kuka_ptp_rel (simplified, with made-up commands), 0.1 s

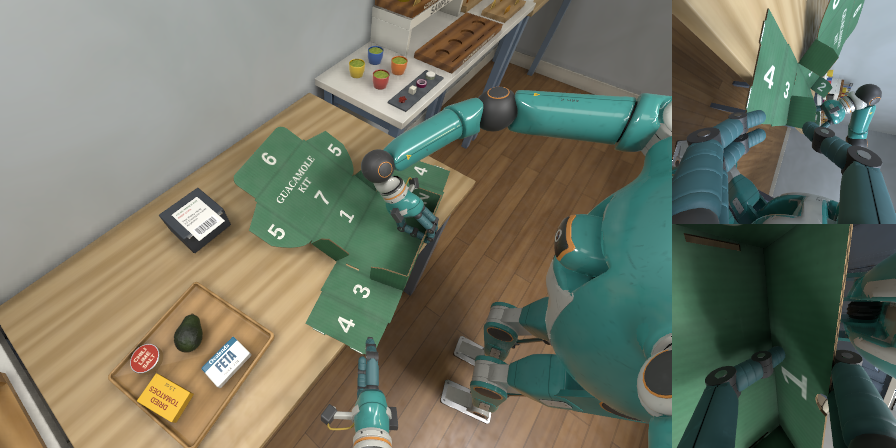R joints 94 26 -75 64 -67 103 58, 414 -15 850, -61 -1 -79, -79 -1 61, 0, tips 0 -7 141, 12 10 144, -12 10 144. L joints 30 100 -51 106 8 42 -125, 419 317 885, 38 -83 -40, 16 -37 92, 40, tips 0 29 145, 12 -28 146, -12 -28 146. Torso joints 443. Base. Camera 402 473 1564, 26 -49 -83, -89 -46 -1

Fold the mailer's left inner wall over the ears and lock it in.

L: PTP_REL {A1 -3.35, A2 -4.14, A3 0.17, A4 -3.33, A5 3.78, A6 2.92, A7 -4.25}
L: GRIP(40.0)
